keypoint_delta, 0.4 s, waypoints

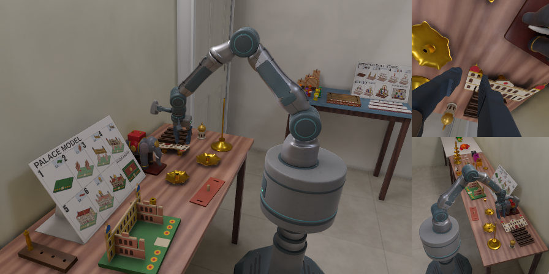R -112 674 1386, -2 97 25, -98 -6 17, 38. Base. Camera 778, 1 43 90, 100 -3 0

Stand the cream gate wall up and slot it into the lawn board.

R503562519501500499501500501 B500500500
